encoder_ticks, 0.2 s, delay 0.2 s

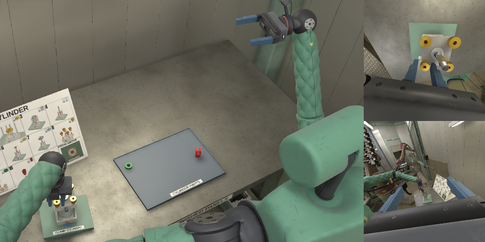R joints 42 18 1 111 -79 86 -24, 731 -159 681, 7 99 -7, 100 -8 -6, 110. L joints 46 75 -69 110 72 -73 -160, 619 517 155, -1 0 -100, -27 -96 0, 31. Torso joints 832. Base. Camera -383 644 1656, 60 -33 -73, -37 -92 12
2529,2250,2056,3312,1153,3026,1775,110,2572,2906,1264,3297,2869,1214,224,31,832,0,0,2048

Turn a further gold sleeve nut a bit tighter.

2529,2251,2056,3312,1153,3026,1774,110,2574,2907,1265,3300,2870,1211,225,28,832,0,0,2048
